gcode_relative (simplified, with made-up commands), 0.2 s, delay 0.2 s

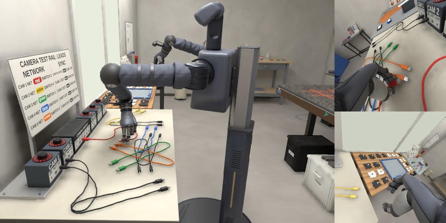R 498 -359 299, 4 6 -100, 82 -58 0, 33, tips 15 22 125, 24 71 125, 6 71 125, -10 40 66, -21 39 60. L 421 213 30, 5 5 -100, 68 -73 0, 9, tips 15 -36 124, 23 -60 125, 6 -60 125, -10 -40 62, -21 -40 56. Base. Camera -194 1179 544, 35 -88 -31, -93 -38 1

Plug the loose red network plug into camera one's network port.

T2 G91 G1 X18.5 Y30.8 Z37.3 A0.0 B-0.1 C-2.2 S0.0
T2 M100 (thumb) -1.0 3.9 2.1
T2 M100 (index) 1.0 -2.9 0.8
T2 M100 (middle) -0.1 -2.6 0.6
T2 M100 (ring) 0.1 -1.0 -1.4
T2 M100 (little) -0.5 0.2 -1.5
